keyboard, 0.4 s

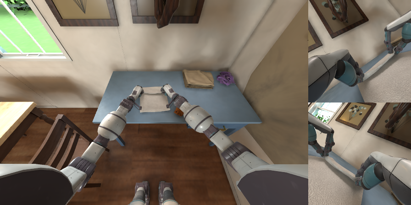R 84 698 684, -29 73 62, -31 -68 66, 0, tips 21 45 154, 31 65 155, 6 61 154. L -114 698 668, 20 73 65, -22 68 -70, 0, tips 19 -48 153, 31 -58 153, 5 -62 155. Base. Head 0 52. Camera 1543, 0 79 62, 100 0 0

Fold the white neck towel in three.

R> d1 f7 s7 i1 L> d1 f7 s8 i1 l1
